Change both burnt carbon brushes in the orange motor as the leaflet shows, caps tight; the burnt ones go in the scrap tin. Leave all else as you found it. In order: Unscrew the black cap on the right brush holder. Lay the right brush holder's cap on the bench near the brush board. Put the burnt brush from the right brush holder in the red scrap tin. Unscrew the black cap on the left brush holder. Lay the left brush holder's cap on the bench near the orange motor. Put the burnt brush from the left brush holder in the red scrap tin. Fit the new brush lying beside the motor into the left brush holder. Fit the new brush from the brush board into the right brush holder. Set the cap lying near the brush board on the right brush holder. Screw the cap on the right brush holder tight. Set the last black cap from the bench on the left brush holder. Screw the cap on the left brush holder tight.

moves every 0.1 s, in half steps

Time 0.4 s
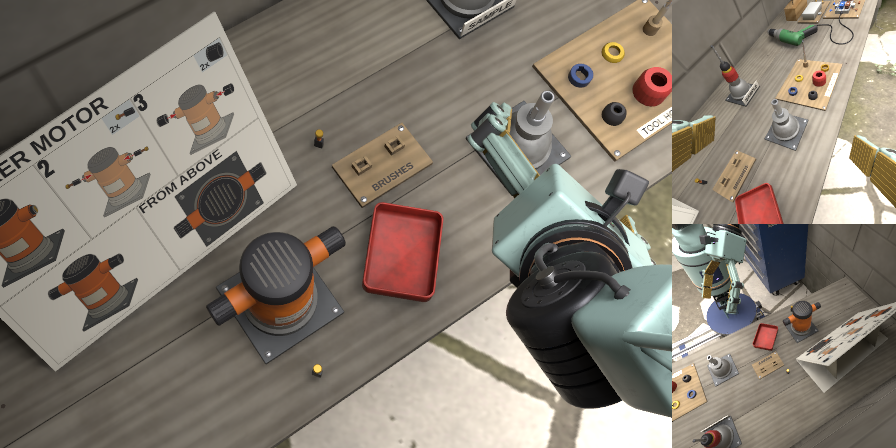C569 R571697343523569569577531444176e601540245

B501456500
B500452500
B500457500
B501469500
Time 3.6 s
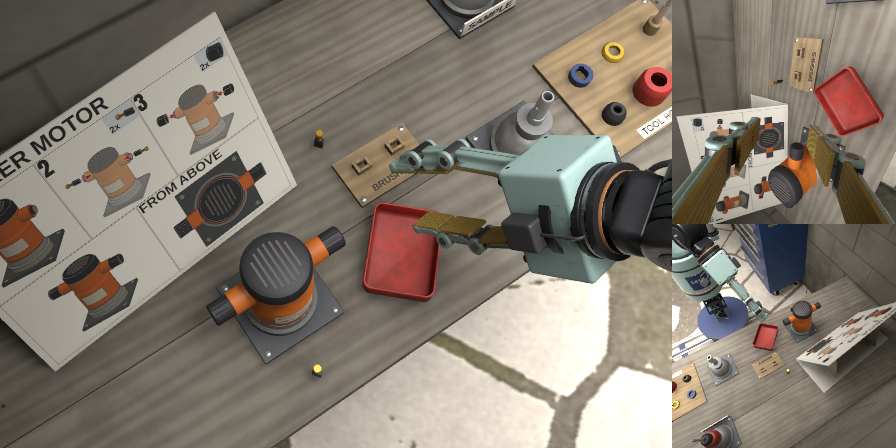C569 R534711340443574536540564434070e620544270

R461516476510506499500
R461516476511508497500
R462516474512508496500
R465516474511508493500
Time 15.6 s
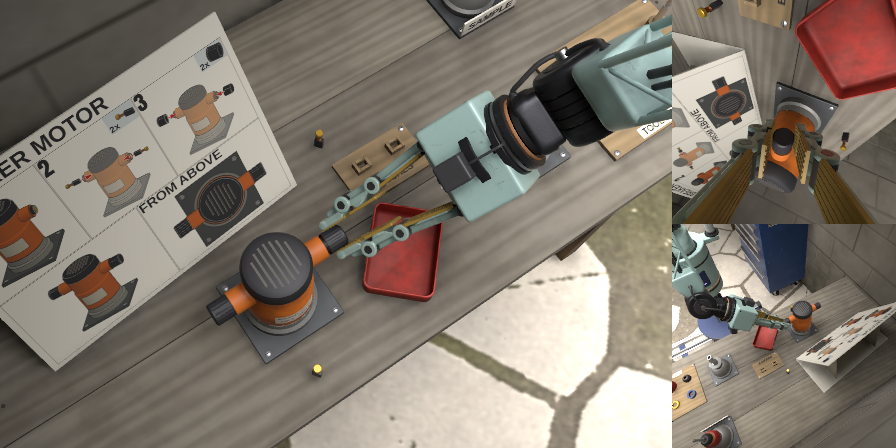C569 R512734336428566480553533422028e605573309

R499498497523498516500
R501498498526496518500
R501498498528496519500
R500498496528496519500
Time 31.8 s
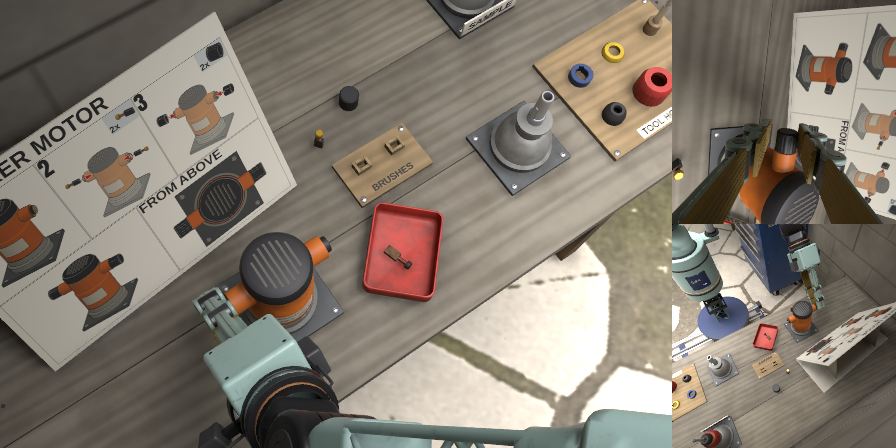C569 R473734307463576553457435563039e565569245

R482552526
R475568537498500499500
R479564534
R485544524
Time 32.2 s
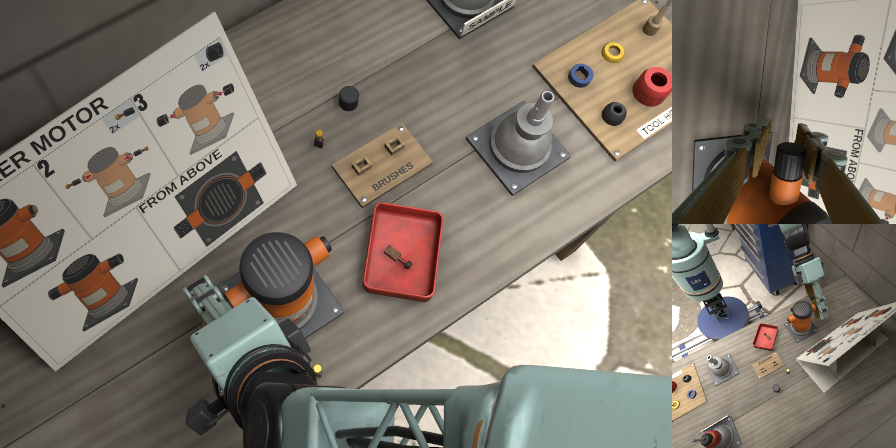C569 R469744313464577553456436563039e558578251

R488510520
R485486524
R494470510
R506466490
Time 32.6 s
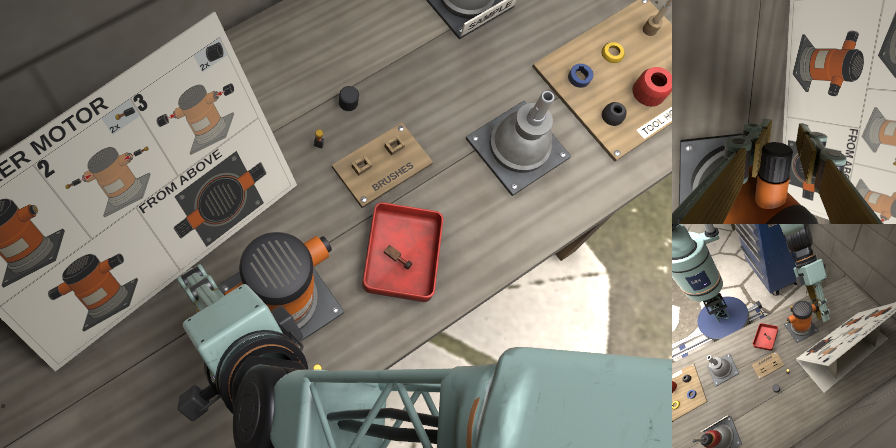C569 R467743316464577553456436563039e557579252

R520450470
R527436460
R526440465
R517462475
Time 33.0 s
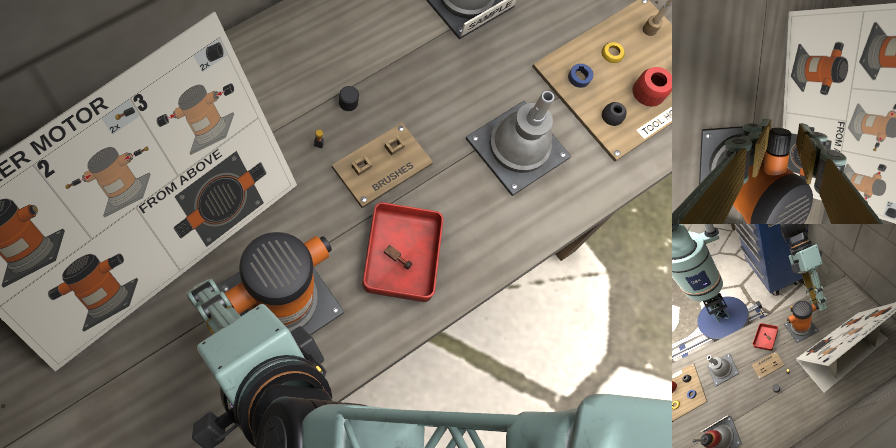C569 R472733308463576553456435562039e564570246

R513490482
R514510481
R507526493
R494534510
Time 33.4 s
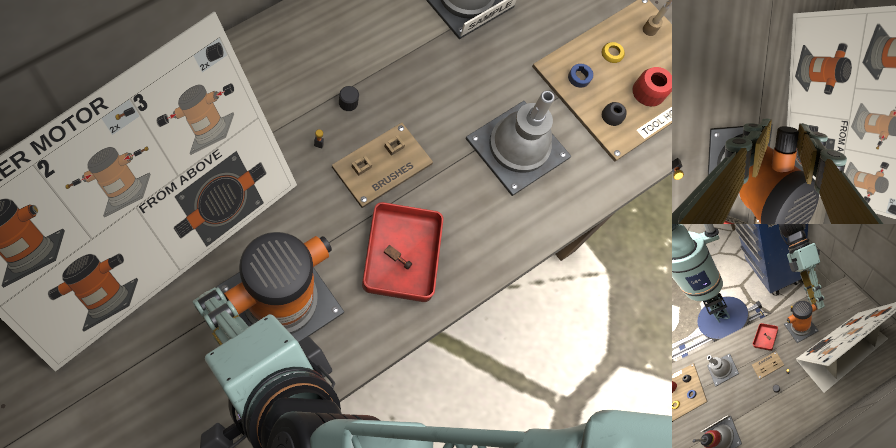C569 R473734307463576553457435562039e565569245

R482554526
R475570537
R477564533
R486542522
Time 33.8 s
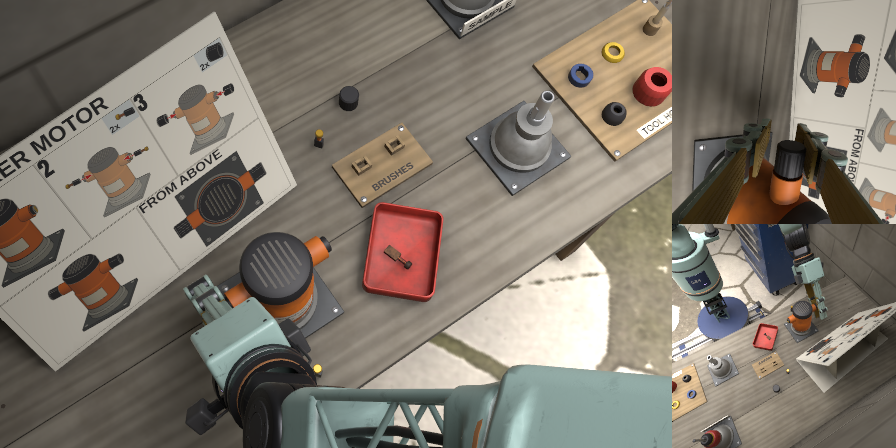C569 R469745314464577552456436563038e558578251

R488508520
R485488524
R493472512
R506466490
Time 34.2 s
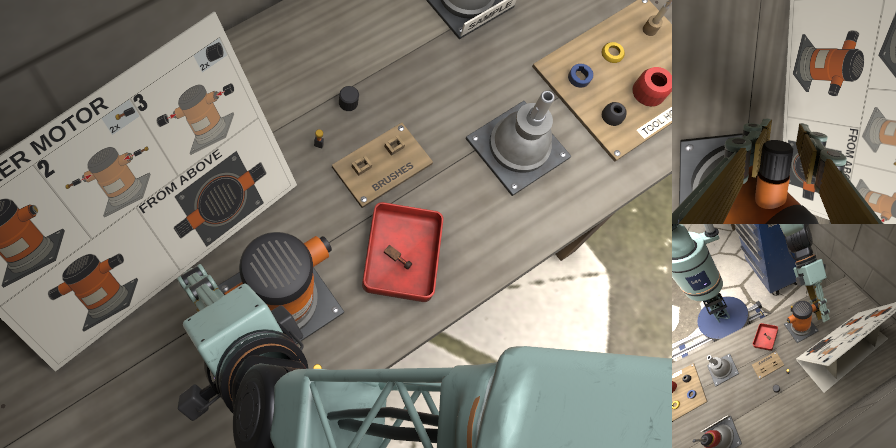C569 R467744317464577553456436563039e557579253

R519450469
R528434458
R525440463
R516458477
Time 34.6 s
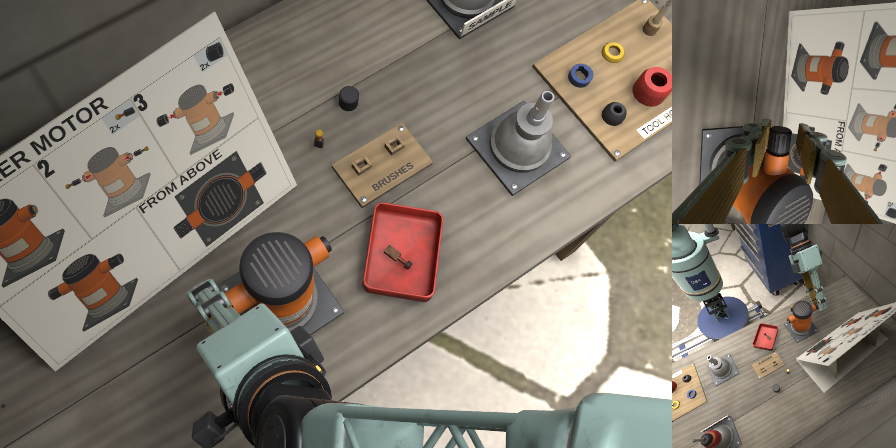C569 R472733308463576553456435563039e564570246

R507478493
hold
hold
hold
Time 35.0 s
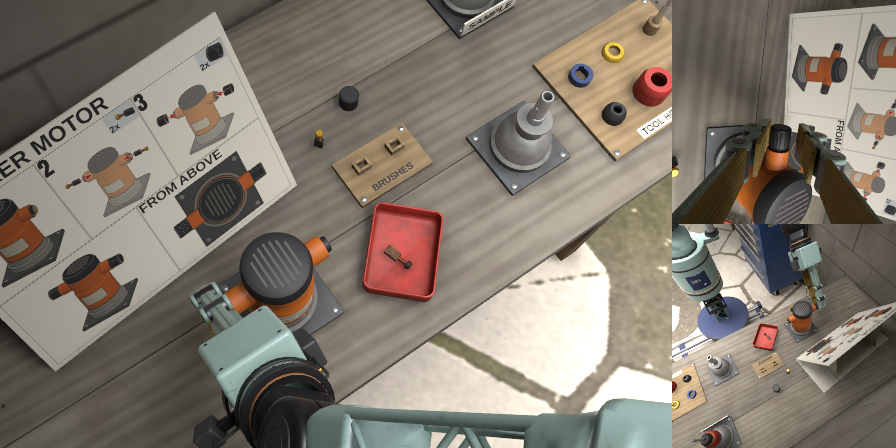C569 R473731307464577552456436563039e566568245

R503500499
R506506494
R504506493509504501500
R499506495518508501500
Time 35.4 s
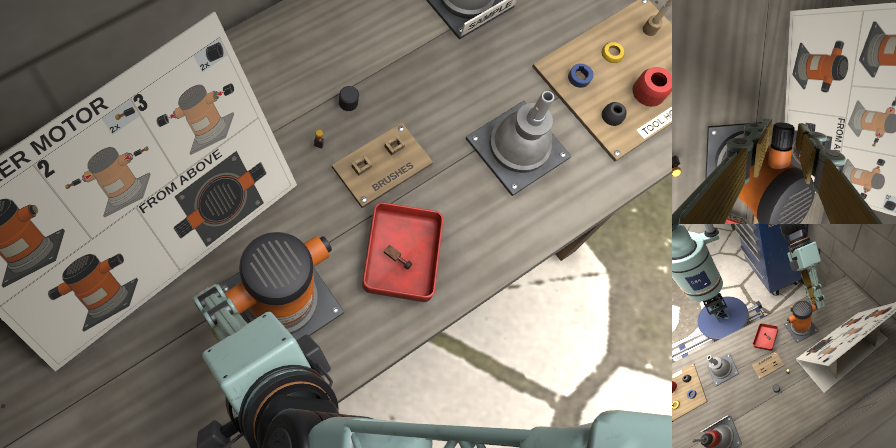C569 R474732307464575556458434562037e566568244

R494506494528514501500
R493506496537522501500
R493508493543526503500
R492506493546528505500
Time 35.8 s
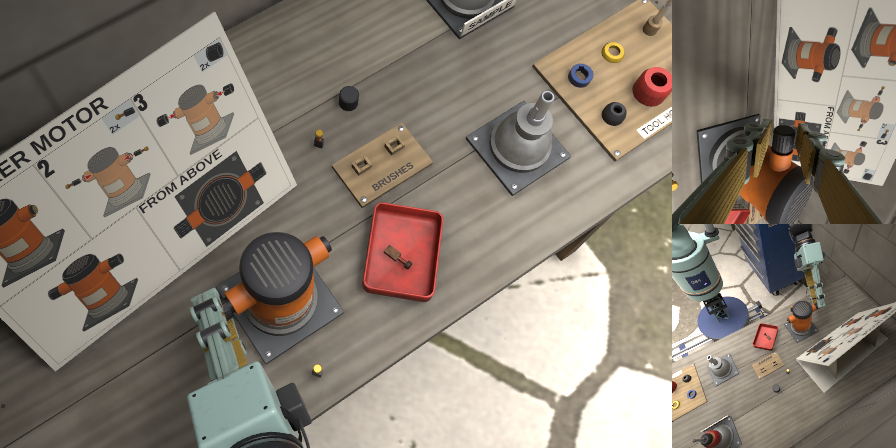C569 R472733306473559576467420550037e554578235

R493504496547530508500
R493506496549532509500
R493508496549534511500
R493508496548536513500
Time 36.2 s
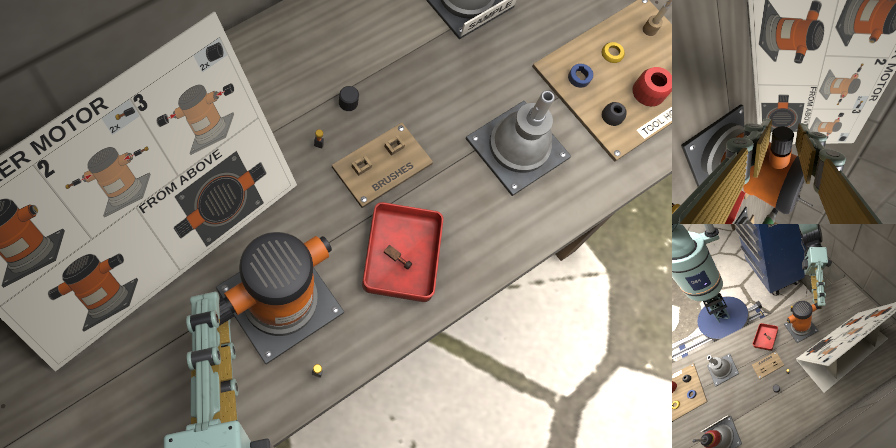C569 R471734306487535593480408532037e536599224

R492506498547538515500
R491506499546538516500
R494506499539532517500
R498506499531524514463
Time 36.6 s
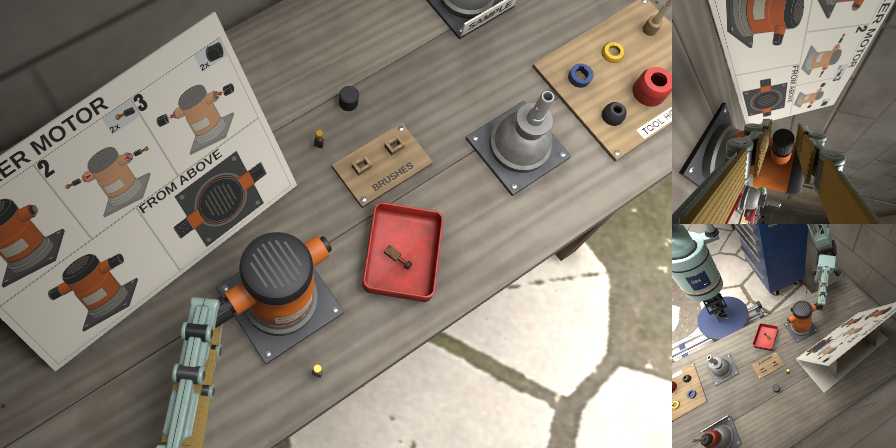C569 R469735305513506599497400507037e522627220

R500502500521514508500
hold
hold
hold
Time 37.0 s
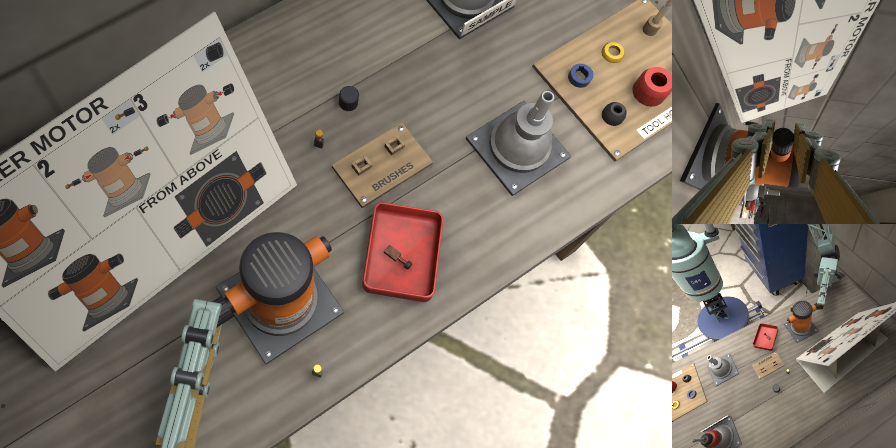C569 R469735305517501599500400501028e519635220

hold
hold
R500500500491498492500
R500500500477498484500
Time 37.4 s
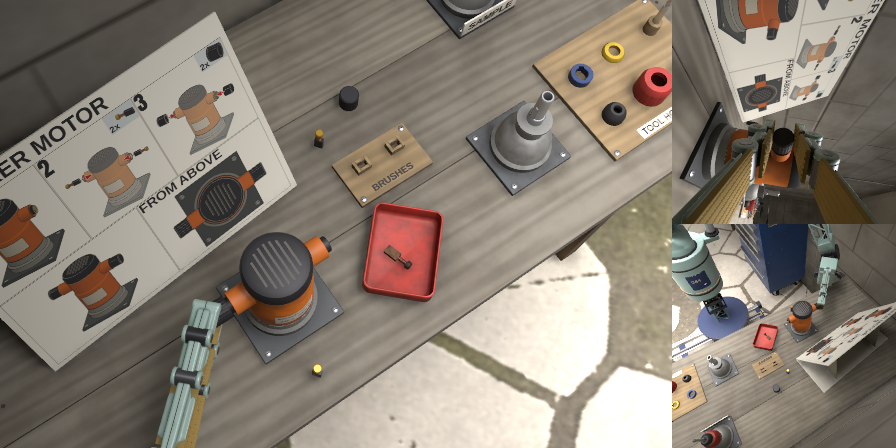C569 R469735305516504599497400505028e519634220

R500498500462500474500
R497498501453500466500
R497498501449500464500
R497498501450500463500
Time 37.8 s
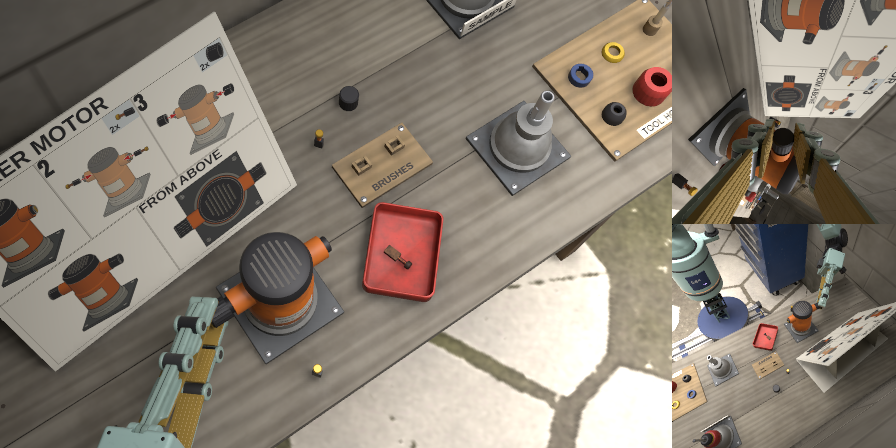C569 R469735305521532592473411538028e526618223

R497498501446500462500
R499496502444500466500
R499498502444500466500
R501498503446500465500
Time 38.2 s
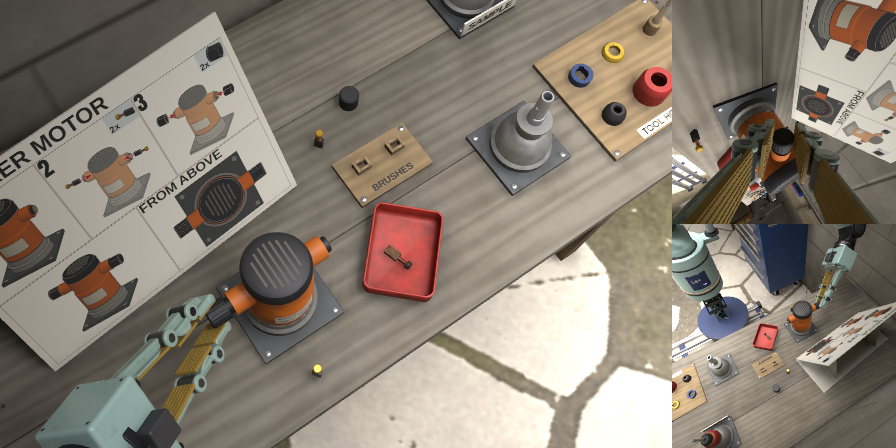C569 R469734306532556576454438564028e530610231

R498498503450502467500
R497498501457500471500
R496500500470500480500
R498500499486500492500
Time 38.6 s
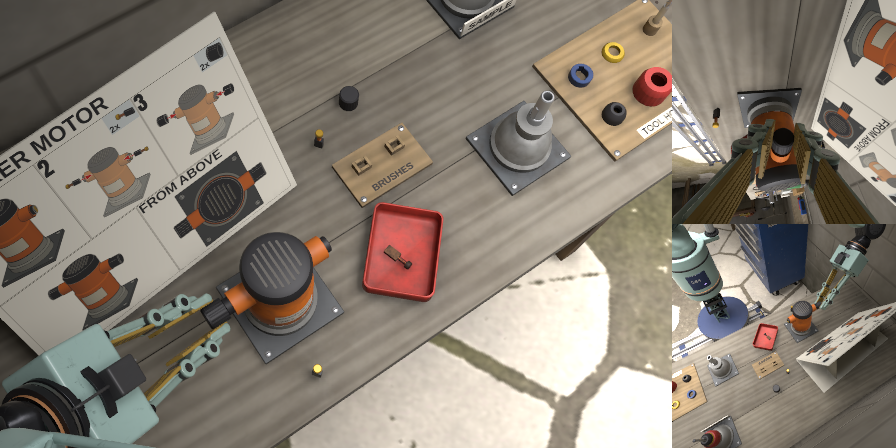C569 R468734306546569555445473579028e529615240

R500500500497500498500
hold
hold
hold
R491500495
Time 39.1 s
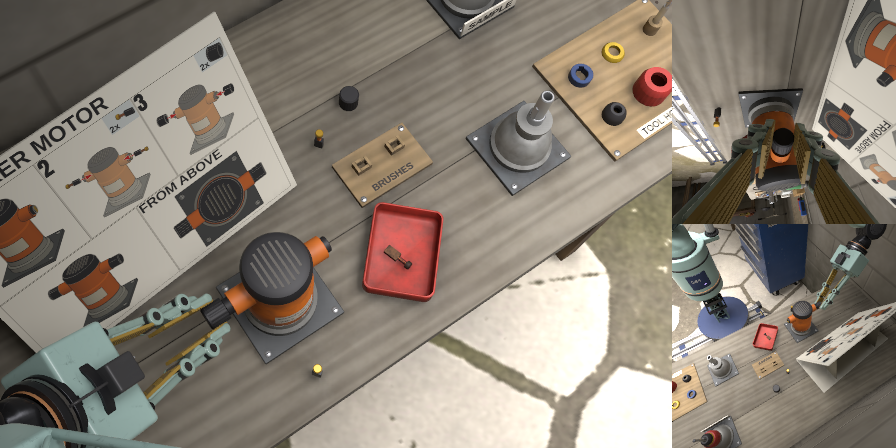C569 R468734306546570555445474579028e529615241

R482500487502502501500
R475502483512504507500
R475506483525506517500
R478510486538506530500
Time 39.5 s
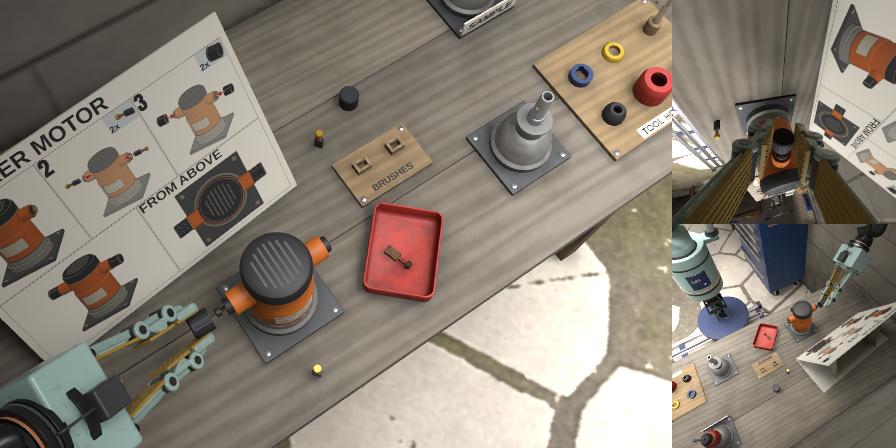C569 R463735302543567561451460578028e527618238

R483512490545506541500
R489512491543504549500
R491512492535502550500
R493514493527502552500
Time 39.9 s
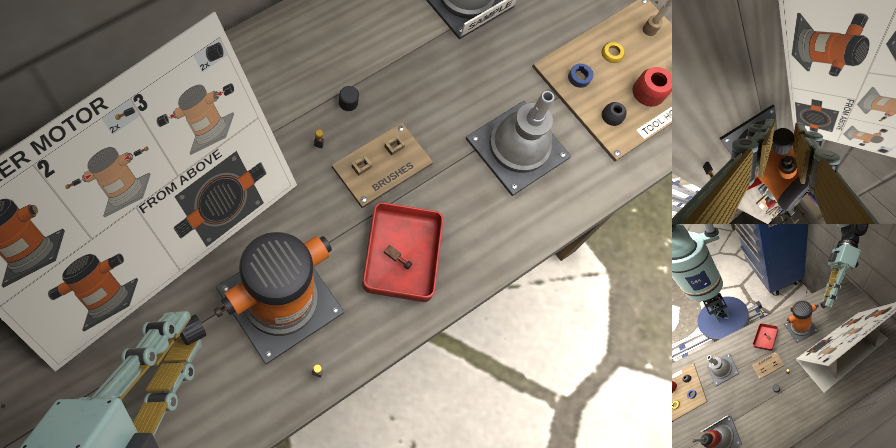C569 R460738301524557578474426562028e528613228

R493516493522502553500
R494516494514502553500
R496516495509502555500
R498516496502502555500
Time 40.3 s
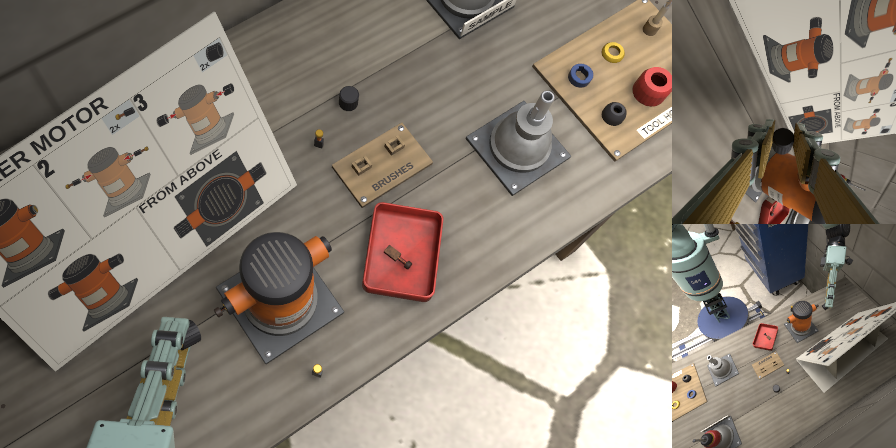C569 R459741300504554584508416553028e532607224

R499518497494504555500
R498518499490506555500
R498518499486506554500
R498518499482508552500
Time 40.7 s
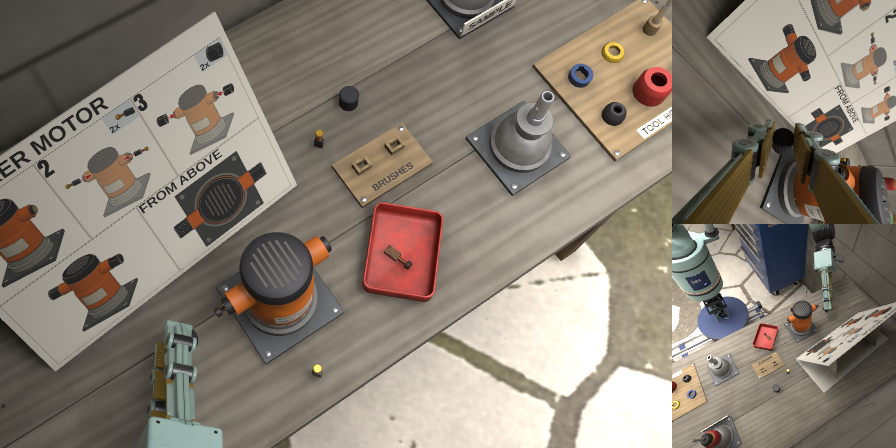C569 R458745300485556581542429557028e536600225

R499516497476510551500
R499520497472512551500
R500518500468514548500
R500516500467514546500
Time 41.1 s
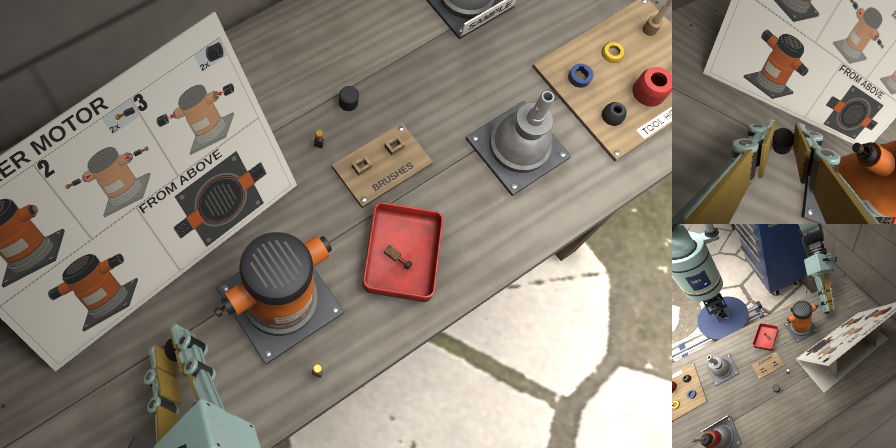C569 R458749299470562573569461561028e540594230

R498520499465516542500
R498524499463518541500
R498528499466516533500
R498532499478510521500
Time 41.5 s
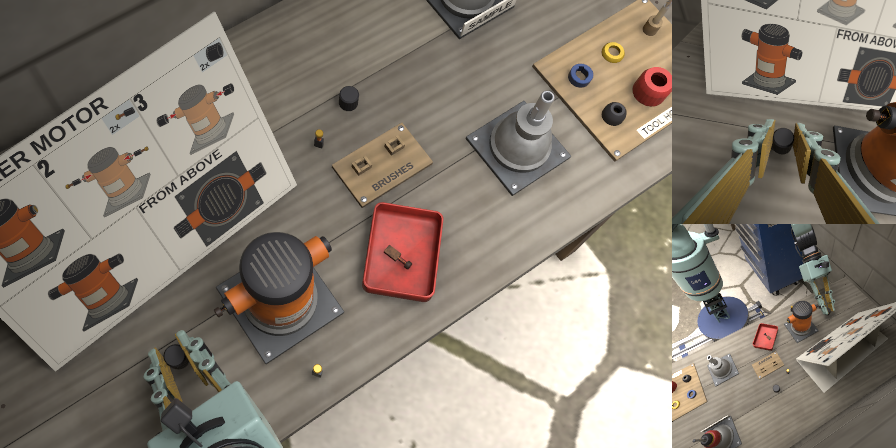C569 R458754299461568562582496557028e543591237

R499530502487506511500
R499520502
R500508500497500501518
hold
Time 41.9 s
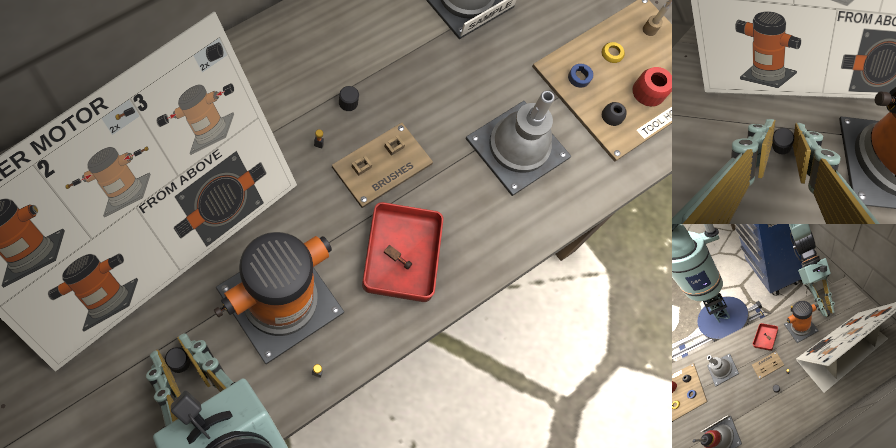C569 R458758299460570560583500555029e542593239

hold
hold
hold
hold
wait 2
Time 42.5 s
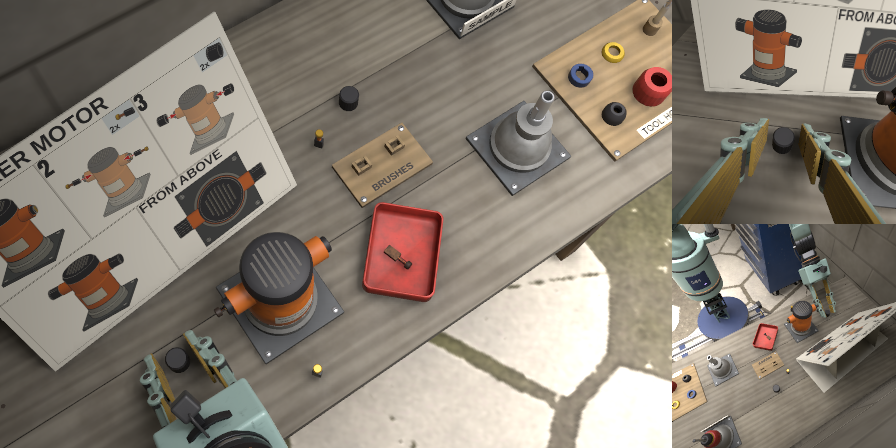C569 R458758299460570559583500556046e542593239

R499484502503500499500
R502466501505498496484
R504448500513492489500
R503442502524486480500
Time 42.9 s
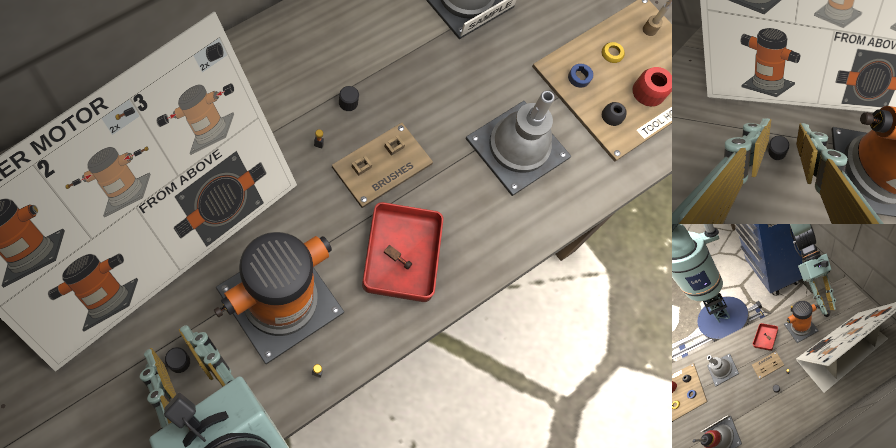C569 R458752299461568562581495558040e545589238

R503450502536484468500
R503460502541482459500
R506472501543482453500
R505478503544484452500
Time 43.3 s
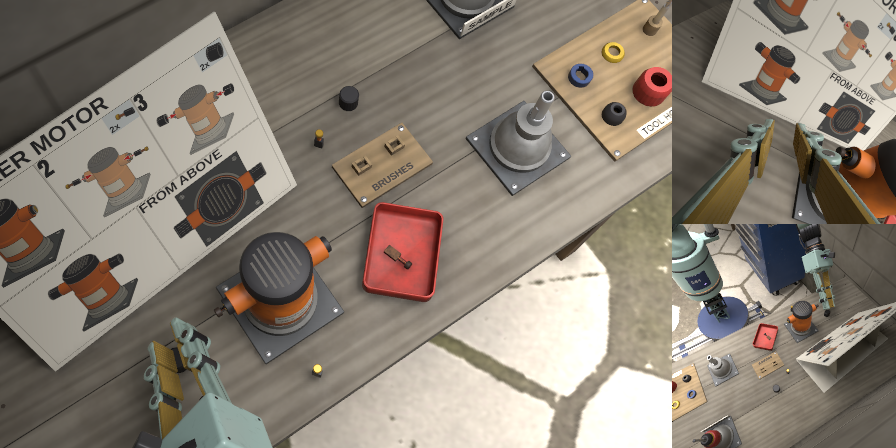C569 R459742300470559575563454562030e544589231

R506480501541488448500
R508484502539492444500
R510484503534496444500
R509486505531498442500
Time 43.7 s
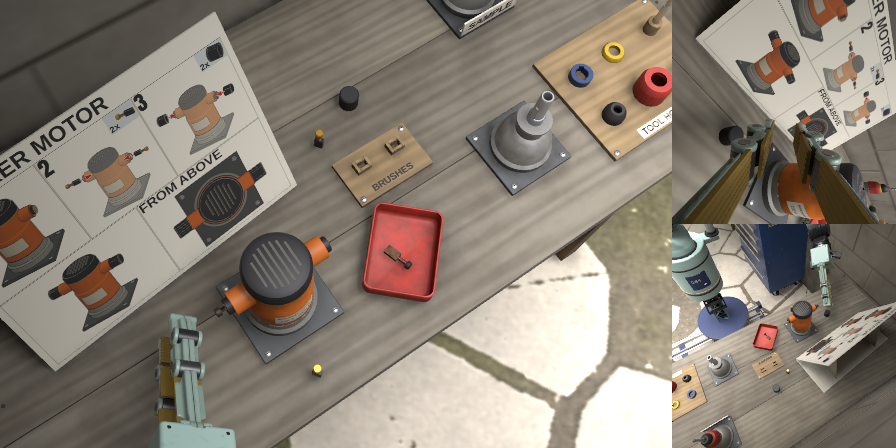C569 R461738300486549586532420551030e538597224

R509488505526500438500
R510488506521504435500
R512490507515506437500
R513492506511508436500
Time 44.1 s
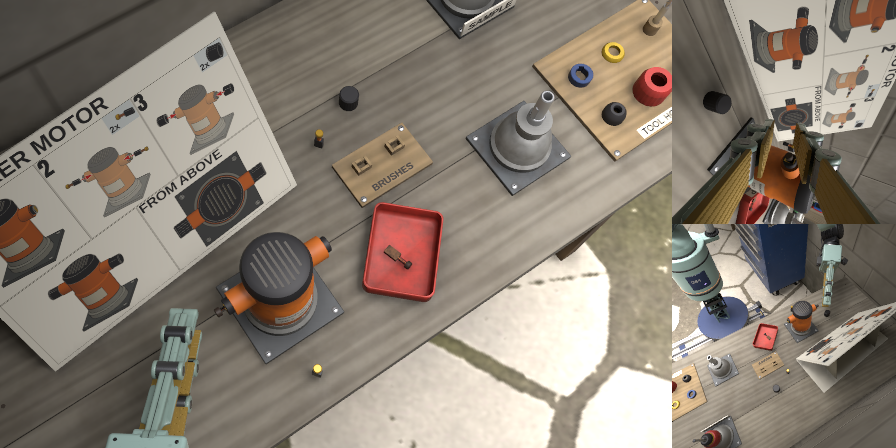C569 R463735302507541591493409541030e531607222

R516494508506510445500
R522498514502508459500
R526498518502506478500
R521498515502502492500
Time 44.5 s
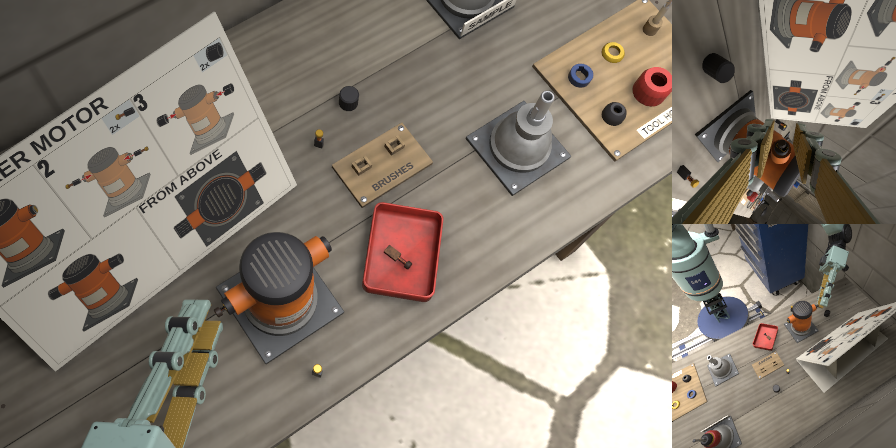C569 R468735305522537590472414542030e527615223

R513500510501500498470
R507500504
hold
hold
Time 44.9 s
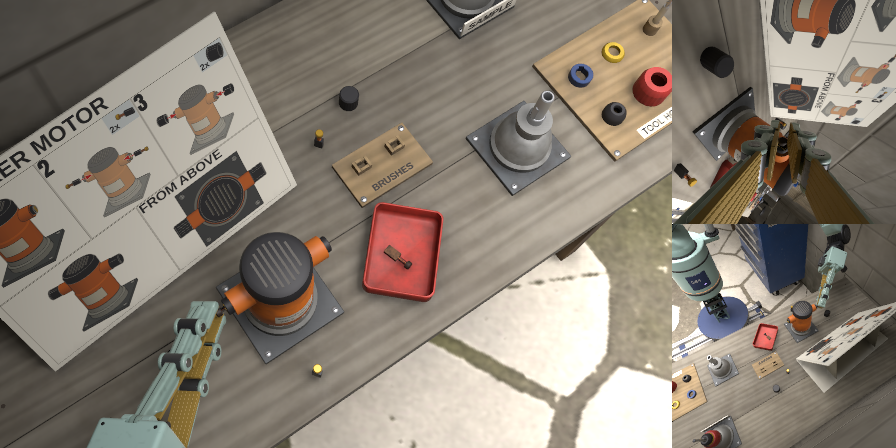C569 R469735305521536591471414541013e527614224

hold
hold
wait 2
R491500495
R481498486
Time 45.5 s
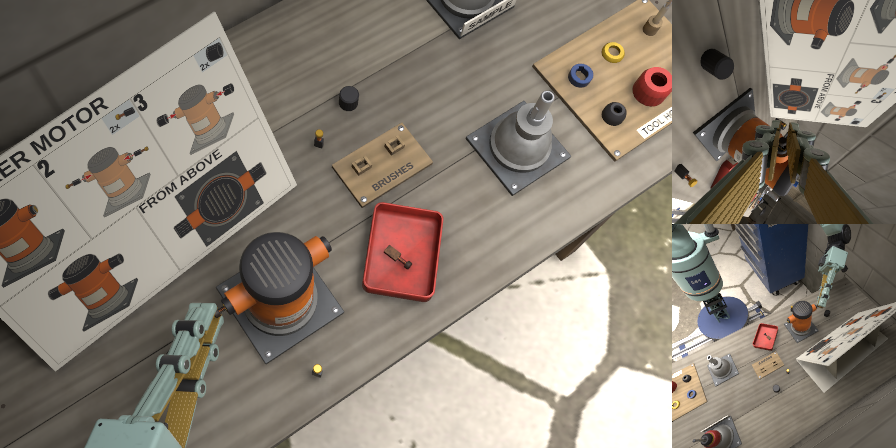C569 R468735305522536591471414542011e527615224

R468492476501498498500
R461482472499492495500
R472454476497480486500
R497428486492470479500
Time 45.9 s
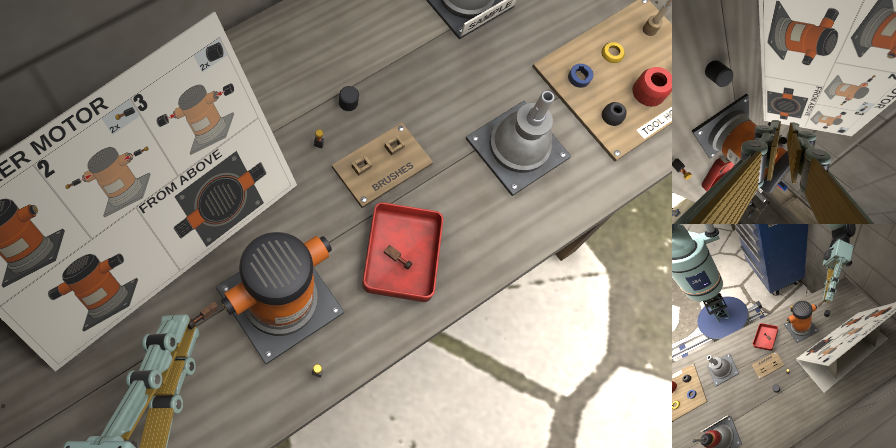C569 R461730300519536591464416541013e528614220

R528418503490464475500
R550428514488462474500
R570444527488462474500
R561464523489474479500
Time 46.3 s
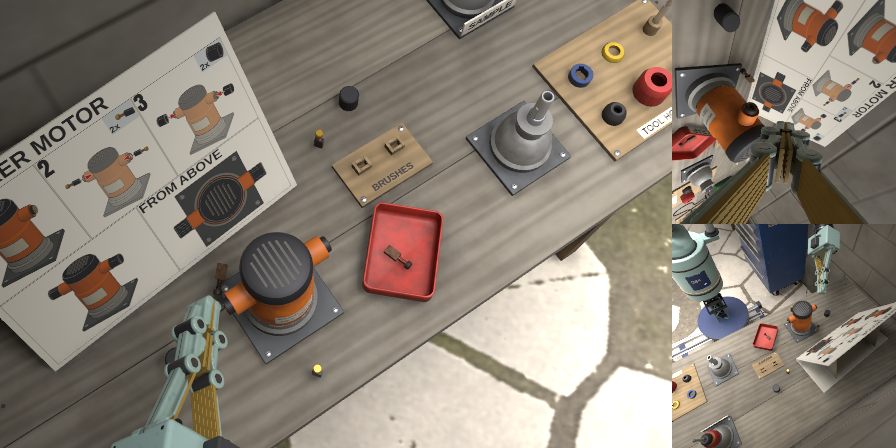C569 R473714303498541591437429531000e544588222

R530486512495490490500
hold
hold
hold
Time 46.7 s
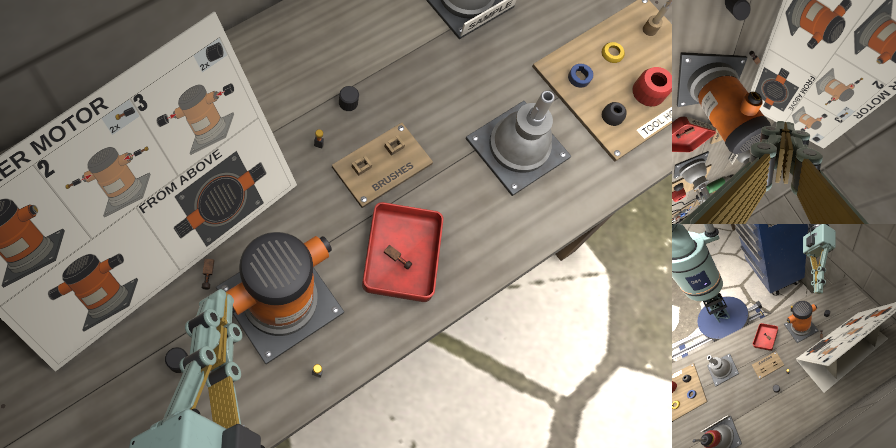C569 R475713304497543590434431530000e548583223

hold
R500500500500500500500
R494504499499498497500
R480514495496496491500
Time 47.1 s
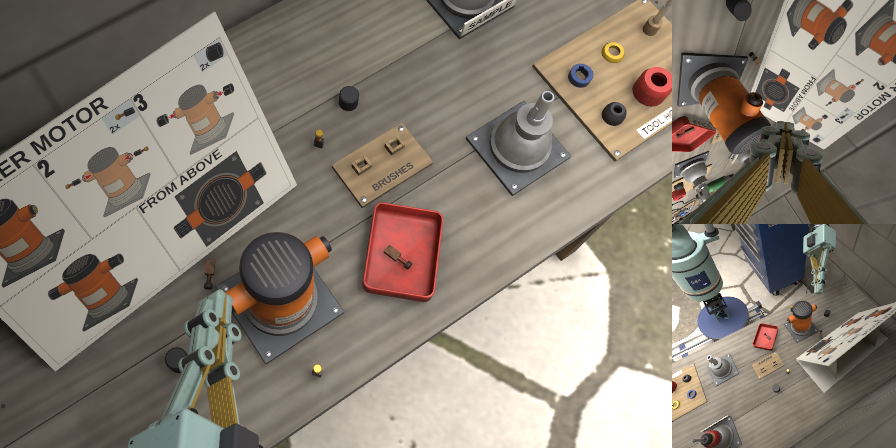C569 R474713304497543590434432530000e548583223

R462532493493492481520
R447552498487488471500
R442570507484486465500
R449584523483484462500
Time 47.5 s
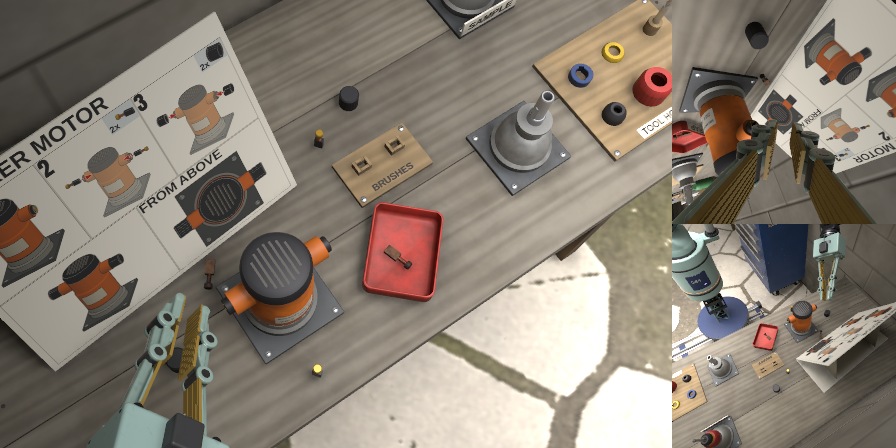C569 R463726304502552586417453530020e541592225

R462588535483482462500
R479588550483480462500
R494584560482480464500
R508580564482482464500
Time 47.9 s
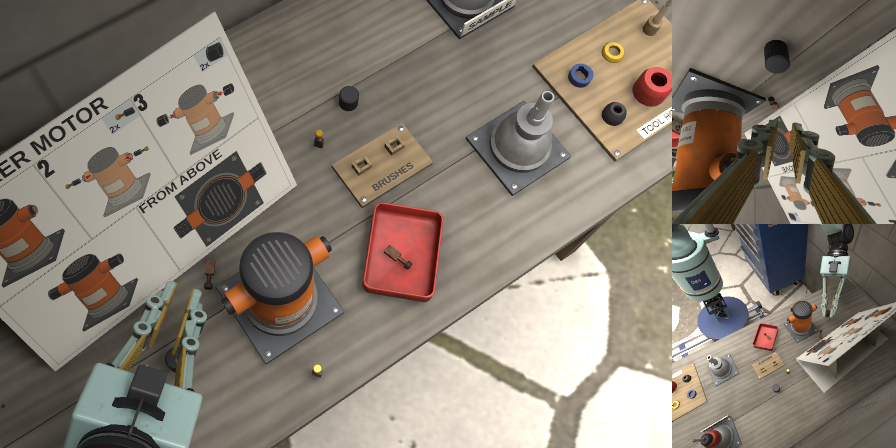C569 R459744315509560579405483524020e533606234

R518570563485484467500
R524558557488486477500
R522540544491490488500
R516526528
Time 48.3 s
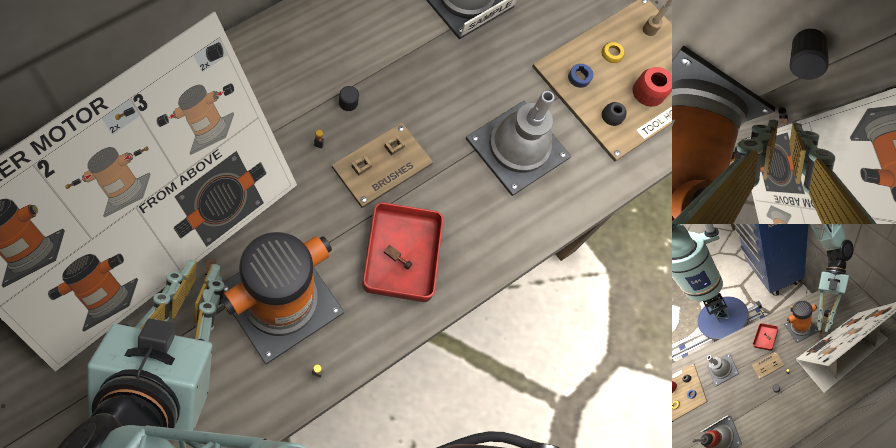C569 R463755325513564576402500518020e530614245

R508512514498498499500
R502504504
hold
hold
hold
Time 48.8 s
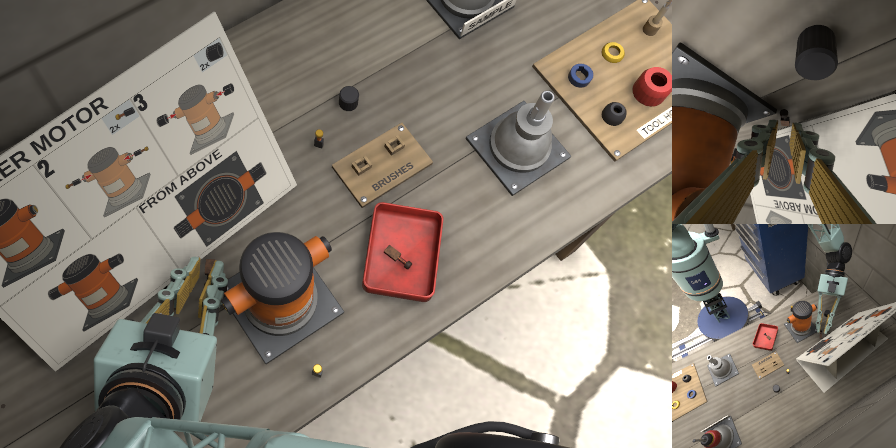C569 R464756327513564575401500517020e531614246

R501504505
R501508510
R502512515
R502512515
